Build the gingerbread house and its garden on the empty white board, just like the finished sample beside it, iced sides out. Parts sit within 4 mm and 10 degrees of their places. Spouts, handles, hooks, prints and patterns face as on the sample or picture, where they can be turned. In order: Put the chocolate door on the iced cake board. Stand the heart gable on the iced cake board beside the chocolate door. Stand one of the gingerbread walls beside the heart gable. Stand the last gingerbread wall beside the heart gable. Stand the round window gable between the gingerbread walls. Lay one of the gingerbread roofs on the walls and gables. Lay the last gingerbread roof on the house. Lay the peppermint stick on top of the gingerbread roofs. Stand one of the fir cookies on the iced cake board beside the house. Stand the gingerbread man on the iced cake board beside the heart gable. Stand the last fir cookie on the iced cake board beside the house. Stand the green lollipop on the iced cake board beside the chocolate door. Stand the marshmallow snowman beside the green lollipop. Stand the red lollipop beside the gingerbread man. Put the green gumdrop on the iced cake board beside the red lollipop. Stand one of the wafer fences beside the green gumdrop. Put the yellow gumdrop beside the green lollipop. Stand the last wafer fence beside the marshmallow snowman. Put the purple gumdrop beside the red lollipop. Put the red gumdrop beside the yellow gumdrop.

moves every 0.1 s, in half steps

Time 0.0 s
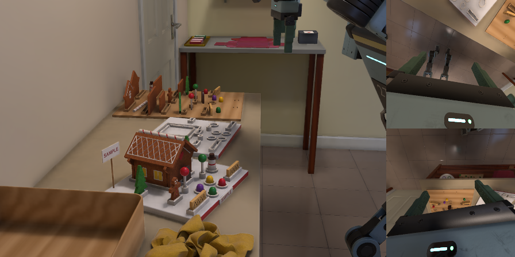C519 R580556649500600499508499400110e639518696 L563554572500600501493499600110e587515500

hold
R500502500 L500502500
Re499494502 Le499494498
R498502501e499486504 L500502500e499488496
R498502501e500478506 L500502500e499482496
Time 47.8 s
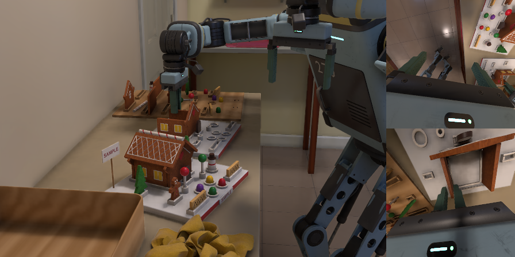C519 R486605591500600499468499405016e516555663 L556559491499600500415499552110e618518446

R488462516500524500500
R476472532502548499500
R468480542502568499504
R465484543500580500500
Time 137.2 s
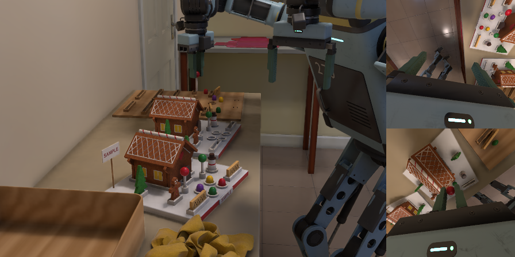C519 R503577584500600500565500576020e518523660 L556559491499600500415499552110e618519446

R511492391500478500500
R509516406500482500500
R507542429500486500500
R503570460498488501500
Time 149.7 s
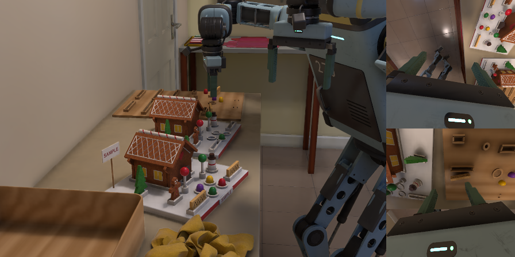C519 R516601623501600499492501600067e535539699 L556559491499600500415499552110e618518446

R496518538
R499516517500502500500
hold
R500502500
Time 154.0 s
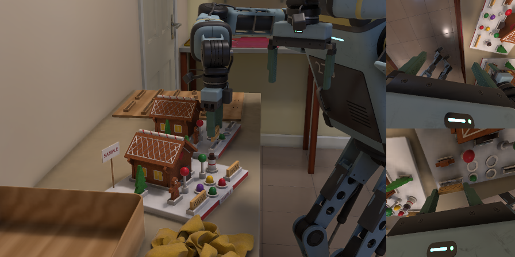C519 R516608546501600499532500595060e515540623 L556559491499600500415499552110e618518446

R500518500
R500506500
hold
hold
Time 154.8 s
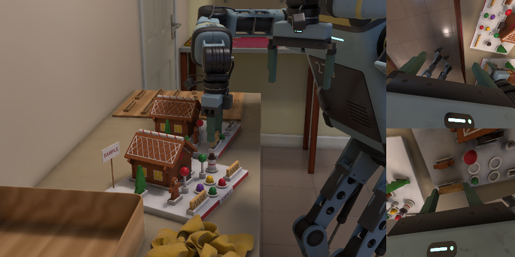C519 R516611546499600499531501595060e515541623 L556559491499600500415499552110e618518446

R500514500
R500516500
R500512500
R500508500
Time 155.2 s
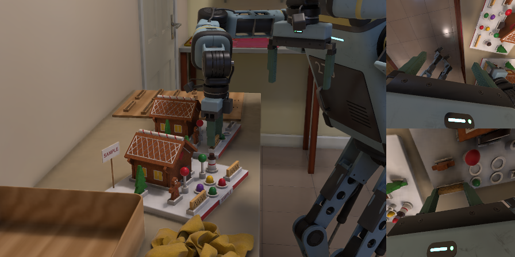C519 R516614546500600499532501595060e515543623 L556559491499600500415499552110e618518446

hold
R500502500
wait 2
R500500500500500500507
hold
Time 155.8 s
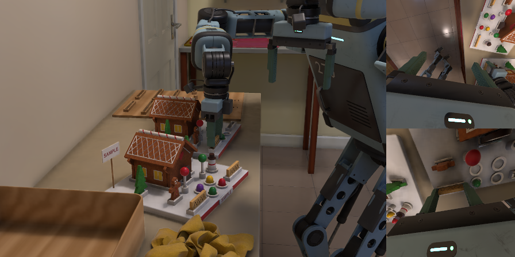C519 R516614546500600499532501595065e515543623 L556559491499600500415499552110e618518446

hold
hold
R500490500
R500474500
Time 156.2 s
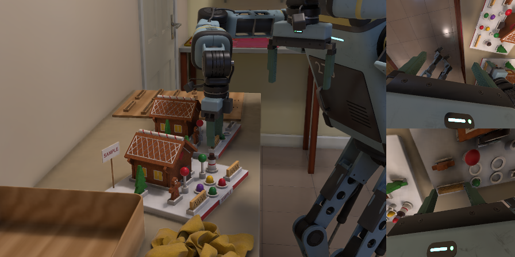C519 R516613546499600499532501595067e515543623 L556559491499600500415499552110e618518446

R500452500
R501432502500502500500
R501428518499504498500e500454521
R505444546501508498500
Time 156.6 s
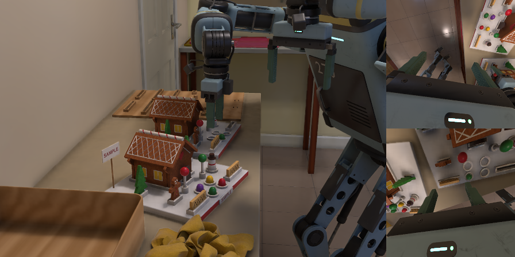C519 R516600549500600499534501594067e515535625 L556559491499600500415499552110e618518446

R507464575499512498463
R508482602499516496500
R509492618499520496500
R512500621499522496500
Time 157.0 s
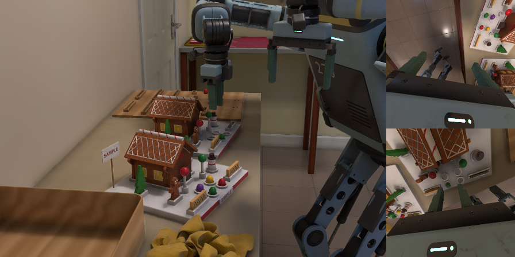C519 R518596571501600498545501589030e514532646 L556559491499600500415499552110e618518446

R511502620499524496500
R511504620498526494500
R511504620498526494500e539506628
R511504620498526494500e550508625
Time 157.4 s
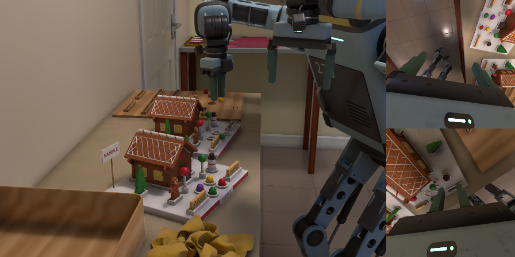C519 R520596596504600496561501579030e519533673 L556559491499600500415499552110e618518446

R511502620498526494500e562514622
R511502620497528497500e576518620
R511504620497528497500
R511502620497526497500
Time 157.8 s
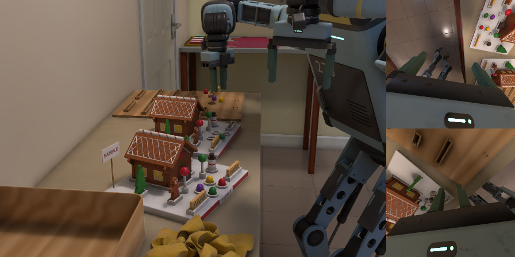C519 R522597622505600492576501565030e535537699 L556559491499600500415499552110e618518446

R511504620497524497500
R509502618497522497500
R509504618499520496500
R511510618499520496500
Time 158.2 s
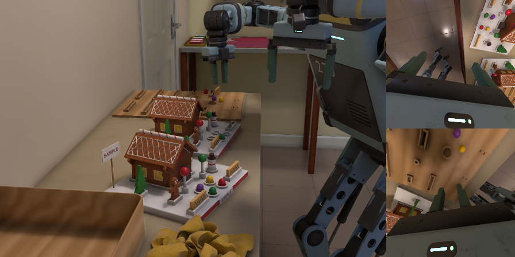C519 R524597647506599489585501552030e560544717 L556559491499600500415499552110e618518446

R509520606498516499500e607534538
R508530585498512499500e583532522
R504536557500508500500
R502532529
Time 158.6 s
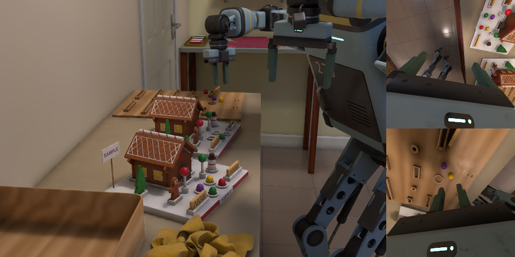C519 R525604663505599487590501545030e578550723 L556559491499600500415499552110e618518446

R501524510
hold
R500502500
hold
hold
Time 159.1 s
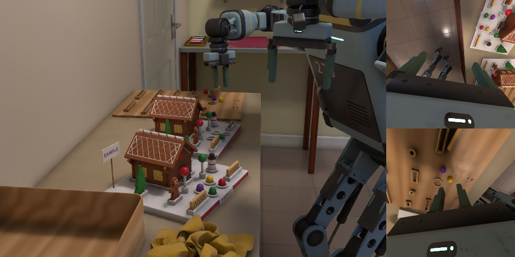C519 R525606664505599488589501545030e579550723 L556559491499600500415499552110e618518446

R498516501
R498534501499500498500
R500546500
R502550499
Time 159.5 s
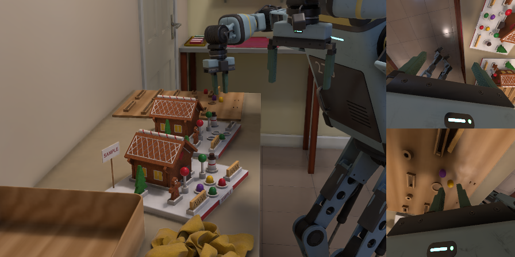C519 R525613664506599487589500545030e578550723 L556559491499600500415499552110e618518446

R502540499
R500526500
R500512500
hold
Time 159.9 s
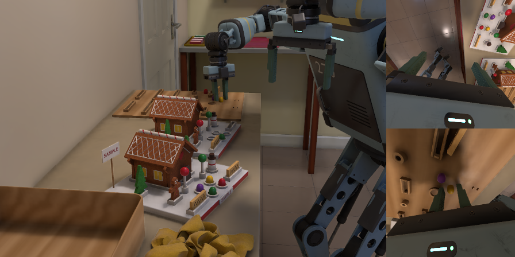C519 R525618664506599487589500545030e577549723 L556559491499600500415499552110e618518446

hold
R500500500500500500485
hold
hold
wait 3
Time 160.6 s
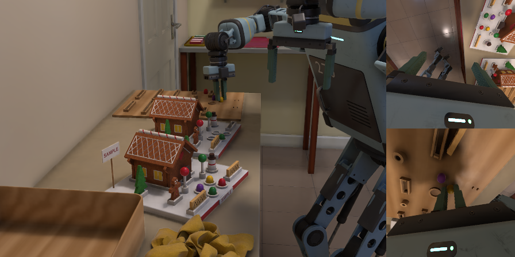C519 R525618664506599487589500545017e577549723 L556559491499600500415499552110e618518446

R500484500
R499468496500498500500
R499466482500488500500
R498472463500474500500
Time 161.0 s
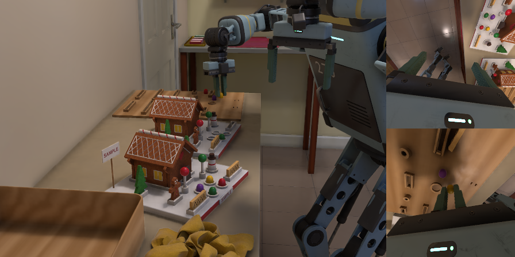C519 R525613662507599488588500548017e577549723 L556559491499600500415499552110e618518446

R495478439500452500500
R495482423500432500500
R495486418500420500500
R495486423500418500500
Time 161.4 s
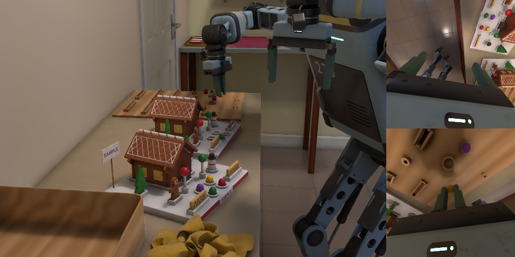C519 R524609648511599492558500582017e560546717 L556559491499600500415499552110e618518446

R494486429500416500500e410476449
R496488435500416500500e420474446
R495488437500418500500e428478446
R495488439499418498500e431482439
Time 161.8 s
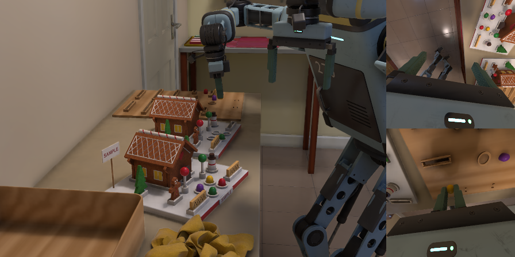C519 R523606633514599500499500600017e542541705 L556559491499600500415499552110e618518446

R494488441500416500500e439482440
R494490443500416500500e445482439
R493486440498416501500
R494494443499416498500
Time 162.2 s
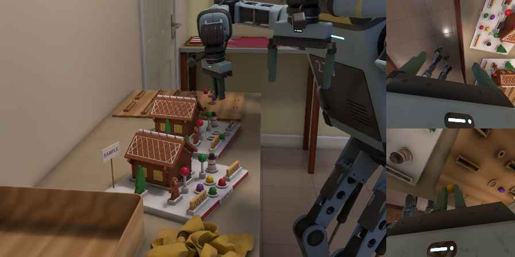C519 R523604620511599508440500580017e529537692 L556559491499600500415499552110e618518446

R492488442498416501500
R494490441500416500500e462484434
R493490440500416500500
R491488440500416500500
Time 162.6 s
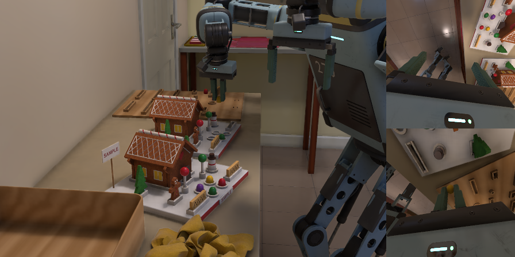C519 R521602608504599513405500530017e521535677 L556559491499600500415499552110e618518446

R491486438500416500500
R492488434500416500500
R492488429500416500500e481486433
R492490427500418500500e485486432
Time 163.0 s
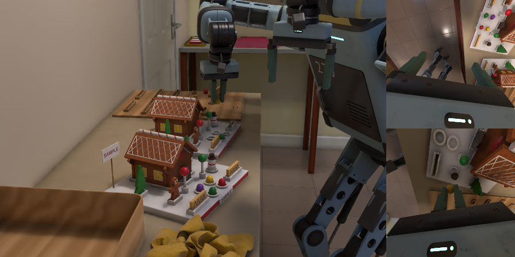C519 R519599594496599513405500468017e516533663 L556559491499600500415499552110e618518446

R491494424500420500500e487494431
R491502424499424498500e489502432
R492520436499436498500
R495536454498448501500
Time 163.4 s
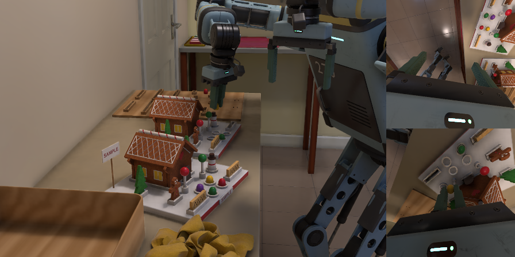C519 R518600578490599509435500424017e514533650 L556559491499600500415499552110e618518446

R497556476498464501500
R498564492500480500500
R500554500500492500500
R500536500
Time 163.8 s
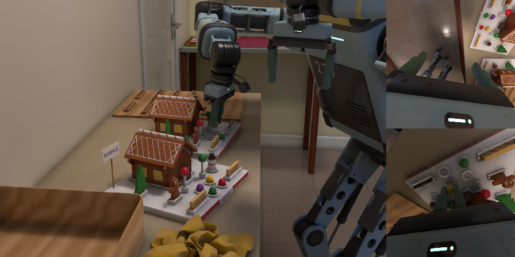C519 R518612575489599506451500413017e513540646 L556559491499600500415499552110e618518446

R502518499
hold
hold
hold
R501500502
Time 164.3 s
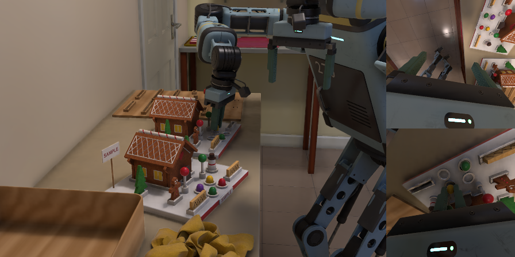C519 R518614575489599506450500413017e513541646 L556559491499600500415499552110e618518446

R501504502
R501508502
R500512500
R500512500
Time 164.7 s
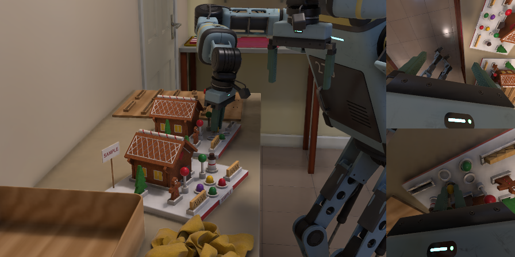C519 R518616575489599506450500413017e513542646 L556559491499600500415499552110e618518446

R500510500
hold
hold
hold
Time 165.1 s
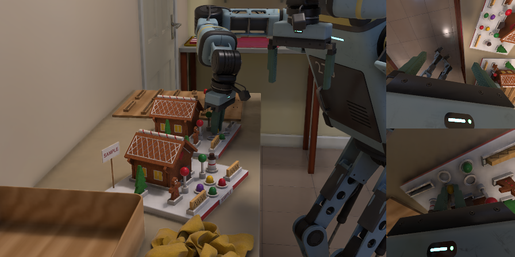C519 R518617575489599506450499413017e512543646 L556559491499600500415499552110e618518446

R500500500500500500509
hold
hold
hold
R500490500
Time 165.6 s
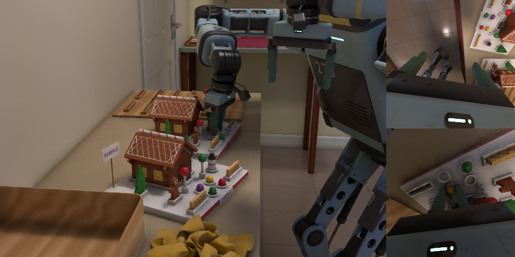C519 R518617575489599506450500413026e512543646 L556559491499600500415499552110e618518446

R500472500
R501448502
R501430504e504454513
R500430523499498498500
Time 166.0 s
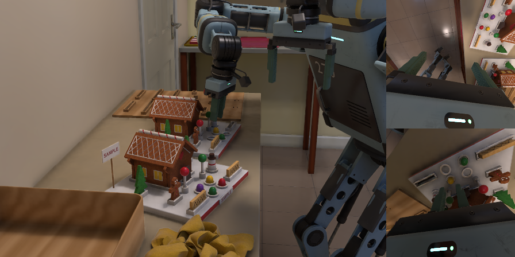C519 R518605576488599506451499413026e513537648 L556559491499600500415499552110e618518446

R501444554
R504468588499496498540
R505484611497496497540
R506496623499494496540
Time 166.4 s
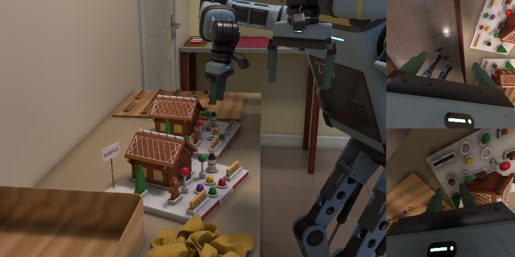C519 R518599596490599504453499412048e517534667 L556559491499600500415499552110e618518446

R506500625499494496526
R508502623498494494500e569510626
R508502623498494494500
R506502625498494494500
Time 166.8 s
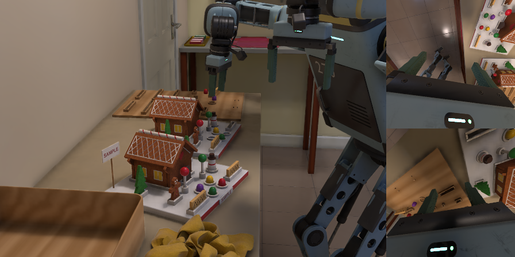C519 R520599622493600502458499409067e532537695 L556559491499600500415499552110e618518446

R506502625498494494500
R506502625499494496500
R508502624499494496500
R506502625500494494500
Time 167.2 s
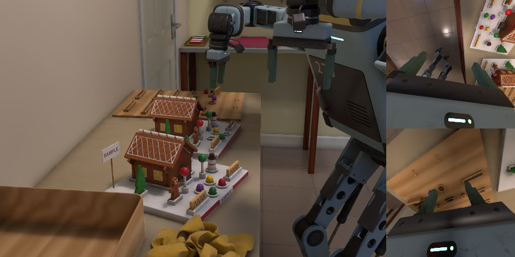C519 R521599649496600500462498408067e557544716 L556559491499600500415499552110e618518446

R506502623500494494500
R506502623499494496500e611534533
R506502625499494498500e602534523
R506504615501496498500e583530514
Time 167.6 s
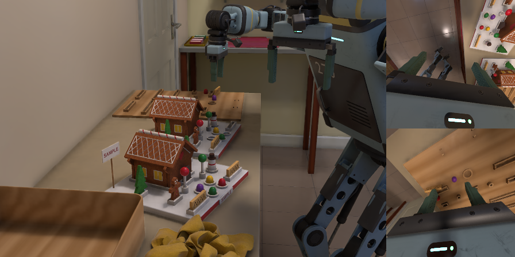C519 R521599676498600499466499406067e581551724 L556559491499600500415499552110e618518446

R505506598501496498500
R504514572
R500518544
R500518521
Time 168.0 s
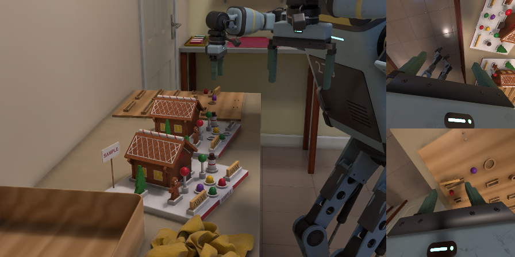C519 R522602689499600500467499406067e591553725 L556559491499600500415499552110e618518446

hold
hold
R499498498500500500500
hold
R499508498
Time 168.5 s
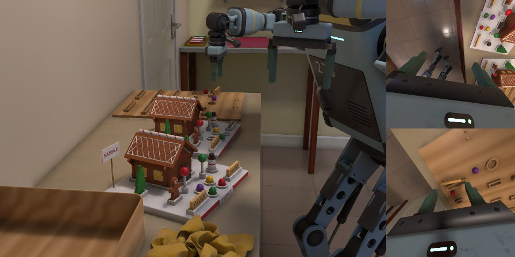C519 R522603689499600500467500406067e591553725 L556559491499600500415499552110e618518446

R499524498500502500500
R500538500
R500546500
R500544500
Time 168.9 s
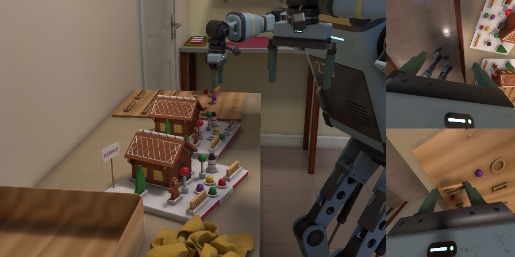C519 R522611689499600500466500406067e591553725 L556559491499600500415499552110e618518446

R500532500e495502497
R500518500e498506499
R500506500500500500500
hold
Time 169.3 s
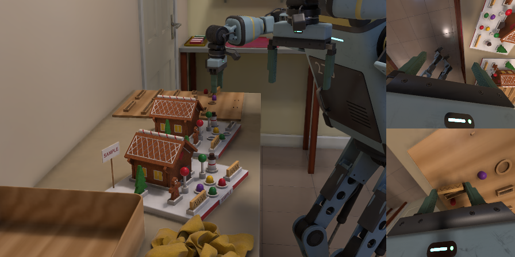C519 R522615689499600500466500406067e591553725 L556559491499600500415499552110e618519446

hold
R500500500500500500492
hold
hold
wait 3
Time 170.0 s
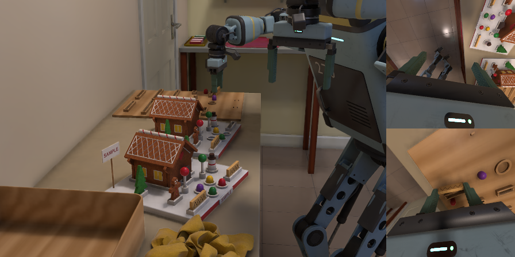C519 R522615689499600500466500406060e591553725 L556559491499600500415499552110e618518446

R500484500
R499466498
R499454490
R497452476
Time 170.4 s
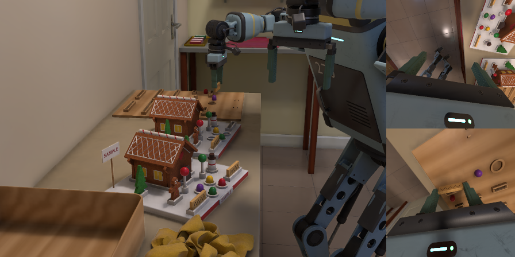C519 R522609688499600500466500406060e591553725 L556559491499600500415499552110e618518446

R491466446
R486482415
R486492392
R485496382
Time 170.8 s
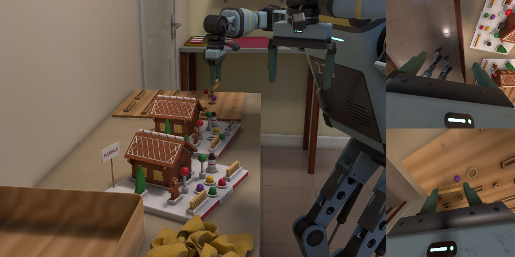C519 R520604672500600500466500406060e578549723 L556559491499600500415499552110e618518446

R486498379
R489498380
R495498379e389472446
R501498379500498500500e390466434
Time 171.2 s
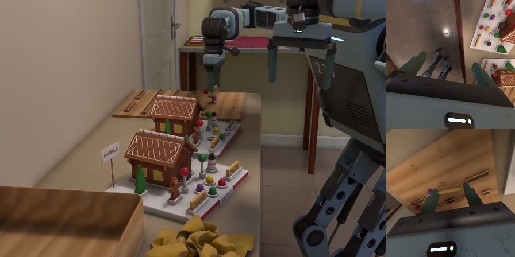C519 R518604646500600500466500406060e555544714 L556559491499600500415499552110e618518446

R505498380
R512500382
R518496381
R522498381e417476399
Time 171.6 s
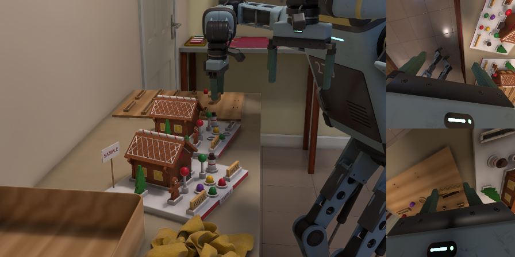C519 R521603620500600500467500406060e533539696 L556559491499600500415499552110e618518446

R527498382498498499500
R530498385
R527498399
R522500415e465490408
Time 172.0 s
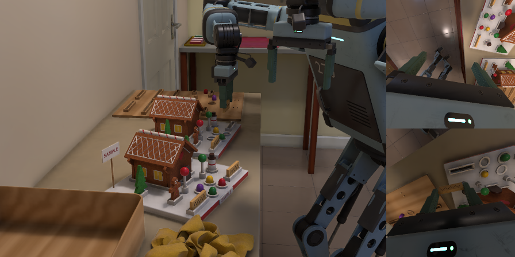C519 R527603596502600500468500405060e519535673 L556559491499600500415499552110e618518446

R515514442
R510528468
R503534489
R499528498
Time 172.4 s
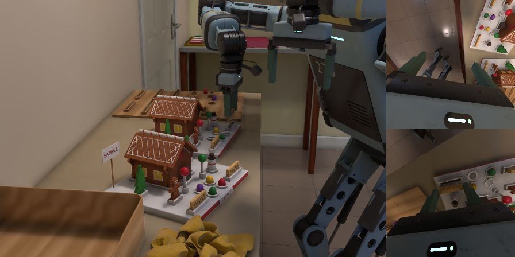C519 R530608588502600499468500405060e516537663 L556559491499600500415499552110e618518446

R500516500
hold
R500500500
hold
hold
